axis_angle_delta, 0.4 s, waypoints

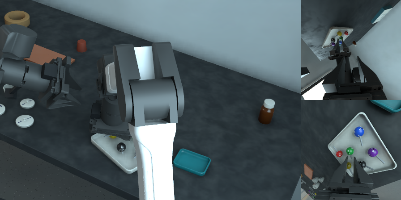R 477 -80 30, 34 19 -92, -88 -28 -38, 18. L 431 37 141, 54 -74 -40, 82 34 47, 38. Camera -386 -380 852, 76 22 -61, 34 -94 8

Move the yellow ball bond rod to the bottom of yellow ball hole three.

right position: -1.1 -0.8 2.6; rotation: 0.26 -0.23 0.94 4.1; gripper: 1.8
left position: 0.6 -0.6 1.6; rotation: -0.55 0.80 0.24 15.6
